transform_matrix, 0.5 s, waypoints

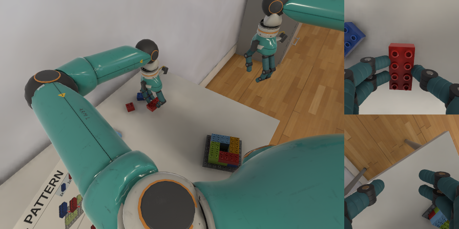R 517 -170 161, -7 -1 -100, -98 -21 7, 45, tips 0 -32 145, 12 31 147, -12 31 147. L 558 208 63, 2 2 -100, -82 -57 -3, 26, tips 0 21 144, 12 -22 146, -12 -22 146. Base. Camera 28 216 640, 61 -9 -79, -20 -98 -5
right matrix: 0.210 -0.975 -0.069 0.517 -0.978 -0.210 -0.008 -0.170 -0.006 0.069 -0.998 0.161; gripper: 0.045; thumb: 0.000 -0.032 0.145; index: 0.012 0.031 0.147; middle: -0.012 0.031 0.147
left matrix: 0.566 -0.825 0.018 0.558 -0.825 -0.565 0.019 0.208 -0.006 -0.026 -1.000 0.063; gripper: 0.026; thumb: 0.000 0.021 0.144; index: 0.012 -0.022 0.146; middle: -0.012 -0.022 0.146
base: 0.000 0.000 0.000

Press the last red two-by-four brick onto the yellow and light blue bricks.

right index: 0.012 0.030 0.147
left matrix: 0.267 -0.963 0.029 0.486 -0.964 -0.267 0.012 0.135 -0.003 -0.031 -1.000 0.096; gripper: 0.011; thumb: 0.000 -0.001 0.134; index: 0.012 -0.004 0.140; middle: -0.012 -0.003 0.140
